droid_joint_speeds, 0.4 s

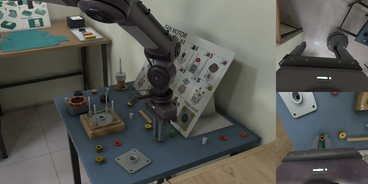R joints 86 65 -122 87 -54 0 -53, 438 -422 23, 0 0 -100, 26 97 0, 17. L joints -9 123 4 111 -71 28 120, 402 423 309, 0 0 -100, 0 -100 0, 110. Torso joints 814. Base. Camera -92 -925 546, 59 67 -46, 75 -66 0

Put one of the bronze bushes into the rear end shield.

[0.18, 0.15, 0.08, 0.28, -0.24, -0.08, 0.09, 1.00, 0.01, 0.00, -0.01, 0.00, 0.00, 0.00, 0.00, 0.00, 0.000, 0.000, 0.000, 0.000]
